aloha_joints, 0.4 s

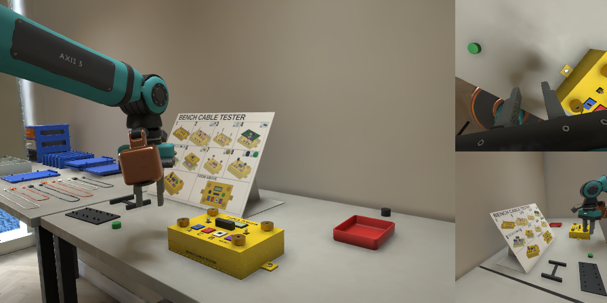R joints -23 -15 120 0 75 148, 459 169 87, 0 -1 -100, 82 -57 0, 34. Camera 160 -493 281, 61 78 -13, 79 -62 -3
[-0.404, -0.263, 2.088, -0.006, 1.317, 2.584, 0.31]

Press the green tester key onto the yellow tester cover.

[-0.616, -0.218, 2.062, 0.000, 1.300, 2.132, 0.31]
